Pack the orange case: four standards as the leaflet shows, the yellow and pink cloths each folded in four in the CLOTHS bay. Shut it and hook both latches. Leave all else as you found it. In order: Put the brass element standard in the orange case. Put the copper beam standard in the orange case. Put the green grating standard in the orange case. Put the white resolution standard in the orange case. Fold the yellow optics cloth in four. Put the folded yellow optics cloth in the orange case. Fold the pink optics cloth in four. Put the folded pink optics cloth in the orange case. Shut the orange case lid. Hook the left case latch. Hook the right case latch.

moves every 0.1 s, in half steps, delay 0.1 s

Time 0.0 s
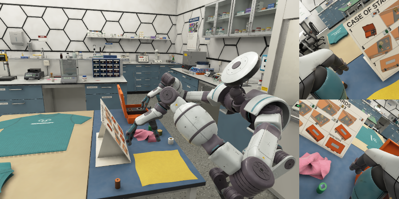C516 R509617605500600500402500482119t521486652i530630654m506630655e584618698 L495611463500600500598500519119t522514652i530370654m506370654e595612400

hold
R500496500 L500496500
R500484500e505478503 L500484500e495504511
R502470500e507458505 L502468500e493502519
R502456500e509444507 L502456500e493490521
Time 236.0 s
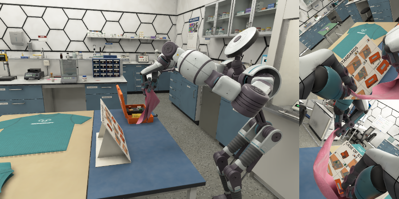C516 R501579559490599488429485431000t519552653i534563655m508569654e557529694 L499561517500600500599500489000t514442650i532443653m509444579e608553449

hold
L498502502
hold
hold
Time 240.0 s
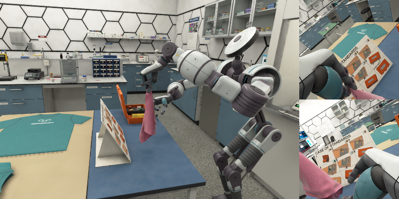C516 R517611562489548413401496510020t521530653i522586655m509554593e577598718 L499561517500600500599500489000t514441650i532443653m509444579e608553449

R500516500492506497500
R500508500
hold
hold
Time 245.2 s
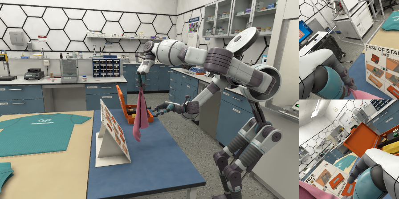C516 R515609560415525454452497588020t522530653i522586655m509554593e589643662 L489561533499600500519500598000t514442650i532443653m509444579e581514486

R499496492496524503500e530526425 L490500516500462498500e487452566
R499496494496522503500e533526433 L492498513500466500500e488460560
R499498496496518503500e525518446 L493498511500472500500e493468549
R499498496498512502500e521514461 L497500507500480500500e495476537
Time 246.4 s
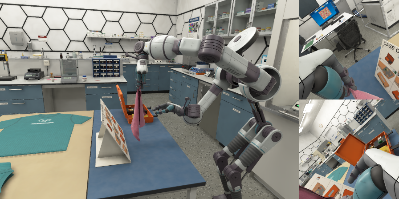C516 R514607559406520474473500596020t522530653i522586655m509554593e598650642 L487561537499600499481500598000t513442650i532444653m509444579e578502504

hold
hold
hold
hold
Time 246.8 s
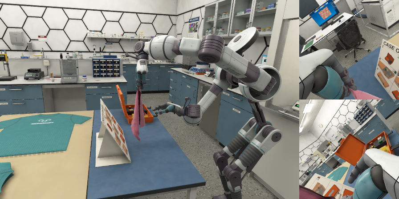C516 R514607559406520474473500596020t522530653i522586655m509554593e598650642 L487561537499600499481500598000t513442650i532444653m509444579e578502504

hold
hold
hold
hold
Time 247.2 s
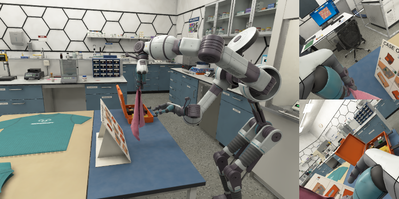C516 R514607559406520474473500596020t522530653i522586655m509554593e598650642 L487561537499600499481500598000t513442650i532444653m509444579e578502504

hold
hold
hold
hold
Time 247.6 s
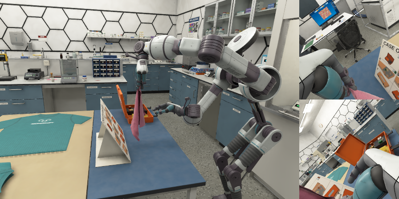C516 R514607559406520474473500596020t522530653i522586655m509554593e598650642 L487561537499600499481500598000t513442650i532444653m509444579e578502504

hold
hold
hold
hold
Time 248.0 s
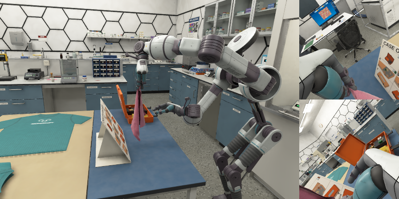C516 R514607559406520474473500596020t522530653i522586655m509554593e598650642 L487561537499600499481500598000t513442650i532444653m509444579e578502504

hold
hold
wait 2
R490502501500492500500t500502500i500497500
R478504505500482502500
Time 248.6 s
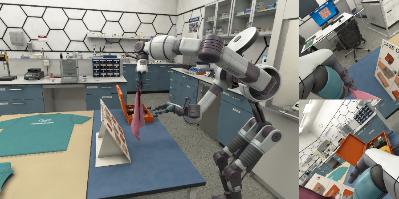C516 R514607559406520474473500596020t522530653i522586655m509554593e598650642 L487561537499600499481500598000t513442650i532444653m509444579e578502504

R465508511500474502500t500508498i501492498m500500497
R459510510499468504500t499500500i500499500m500500499
R452510507499468504500t500500501m500500501e489488576
R449512499498470502500t500498501e483484567
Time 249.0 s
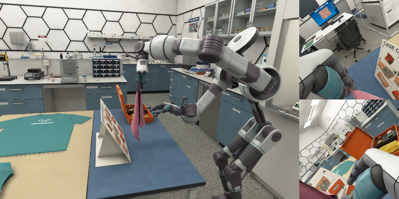C516 R507609559412518457456499590014t521534653i523581654m509554592e596649656 L487561537499600499482500598000t513442650i532444653m509444579e578502504

R448510487498480502500i500501500m500500501e481482535 Le501494504
R451512479498488500500e482486505
R465506479
R478506485
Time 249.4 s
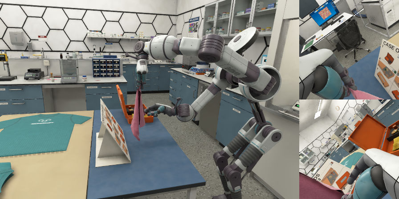C516 R498611557417517446446500584015t521533653i523583655m509554593e593647660 L487561538499600499482500598000t513442650i532444653m509444579e578501504

R489502493
hold
hold
hold
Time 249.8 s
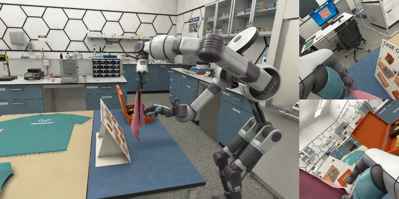C516 R495612555418517446445500583015t521533653i523583655m509554593e592646658 L487561537499600499481500598000t513442650i532444653m509444579e578501504

hold
hold
hold
hold
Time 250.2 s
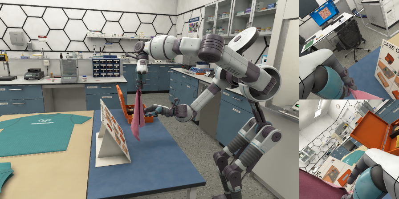C516 R495612555418517446445500583015t521533653i523583655m509554593e592646658 L487561537499600499481500598000t513442650i532444653m509444579e578501504

hold
Rt500501500
Rt500505500i500497500
Ri500496500
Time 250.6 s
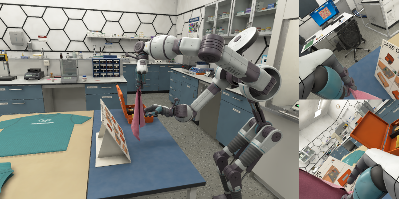C516 R495612555418517446445500583015t521533653i523583655m509554593e592646658 L487561537499600499481500598000t513442650i532444653m509444579e578501504

Rt500505500i500496500
Rt500505500i501496500
Rt500504500i501496500
Rt500504500i501496500
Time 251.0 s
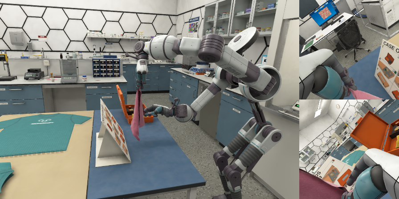C516 R495612555418517446445500583006t522540653i524578655m509554593e592646658 L487561537499600499481500598000t513442650i532444653m509444579e578501504

Rt500505500i500496500
Ri500496500
Rt500505500i500496500
Rt500505500i501495500
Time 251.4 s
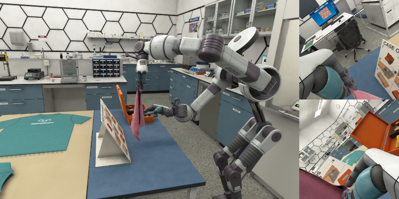C516 R495612555418517446445500583000t522546653i524572655m509554593e592646658 L487561537499600499481500598000t513442650i532444653m509444579e578501504

Rt500505500i501495500
Rt500505500i501495500
Rt499505500i500495500
Rt499507499i500494499
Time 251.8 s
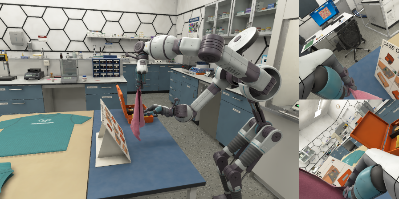C516 R495612555418517446445500583000t522549654i525569656m509554593e592646658 L487561537499600499481500598000t513442650i532444653m509444579e578501504

Ri501493498
Rt500508498i501492498m500500499
Rt501514495i502485495m500500496
Rt502520492i504479492
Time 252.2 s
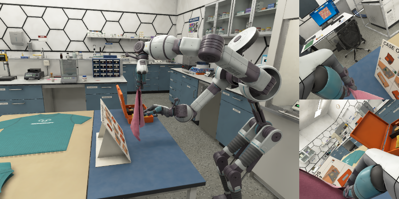C516 R495612555418517446445500583000t521550654i524568656m509554592e592646658 L487561537499600499481500598000t513442650i532444653m509444579e578501504

R503496506t502521492i504478492m500500496
R508490513m500500496
R513484520m500500496
R516482524m500500496
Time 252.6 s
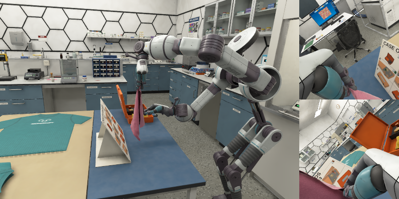C516 R496610556418517446445500583000t521551654i526566656m509554587e592646659 L487561537499600499481500598000t513442650i532444653m509444579e578501504

R511488519t502521492m500500496e499498518
Rm500500496
Rm500500496
R500500498m500501497
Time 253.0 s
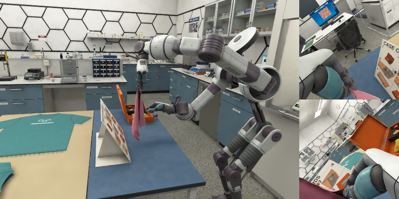C516 R498608560418517446445500583000t521551654i526566656m509555582e592646663 L487561537499600499481500598000t513442650i532444653m509444579e578501504

Rm500501498
hold
hold
hold
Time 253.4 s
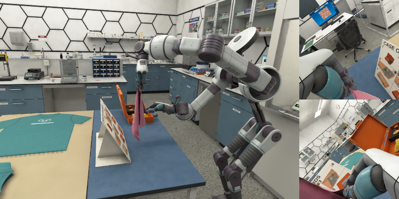C516 R498608560418517446445500583000t521551654i526566656m509555579e592646663 L487561537499600499481500598000t513442650i532444653m509444579e578501504

hold
R505496503504496499500 L508502499502506500500e509490491
R511494507510492497500 L518504497502514498500e520478481
R518490510513486494500 L531506494504520497500e530470469
